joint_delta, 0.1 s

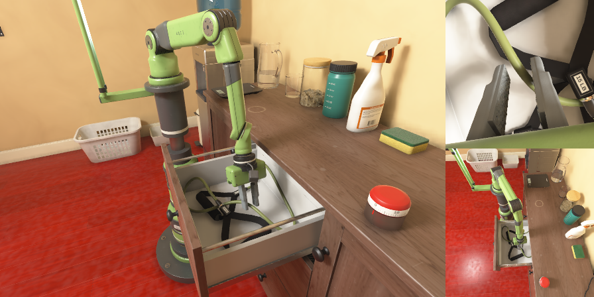R joints -20 77 94 45 -11 154, 442 135 63, 30 -1 -96, 10 -99 4, 26. Camera 931 -105 578, -83 27 -49, 34 94 -6

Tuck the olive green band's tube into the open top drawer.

R553407574397584459500
